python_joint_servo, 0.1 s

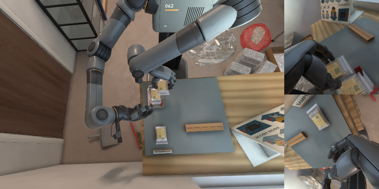R joints 48 47 -32 61 -68 104 -97, 554 -132 160, -45 89 -2, 3 -1 -100, 26, tips 17 26 124, 25 68 124, 6 68 125, -13 40 67. L joints 124 10 -110 77 -62 98 -6, 428 -74 126, 20 5 -98, 10 -99 -3, 48, tips 17 -14 123, 26 -78 125, 6 -78 124, -17 -98 121. Torso joints 561. Base. Camera 713 -107 786, -34 -9 -94, -8 99 -7
right.servo_j([0.840, 0.819, -0.558, 1.073, -1.192, 1.812, -1.700])
right.gripper.move(0.026)
right.move_thumb(0.017, 0.026, 0.124)
right.move_index(0.025, 0.068, 0.124)
right.move_middle(0.006, 0.068, 0.125)
right.move_ring(-0.013, 0.040, 0.067)
left.servo_j([2.171, 0.179, -1.913, 1.351, -1.085, 1.708, -0.097])
left.gripper.move(0.048)
left.move_thumb(0.017, -0.014, 0.123)
left.move_index(0.026, -0.078, 0.125)
left.move_middle(0.006, -0.078, 0.124)
left.move_ring(-0.017, -0.098, 0.121)
torso.move(0.561)
base.move(0.000, 0.000, 0.000)

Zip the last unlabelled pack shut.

right.servo_j([0.840, 0.819, -0.558, 1.075, -1.192, 1.812, -1.699])
right.move_index(0.025, 0.069, 0.125)
left.servo_j([2.134, 0.082, -1.927, 1.193, -1.086, 1.729, -0.143])
left.gripper.move(0.033)
left.move_thumb(0.019, -0.032, 0.121)
left.move_index(0.025, -0.067, 0.123)
left.move_middle(0.006, -0.070, 0.123)
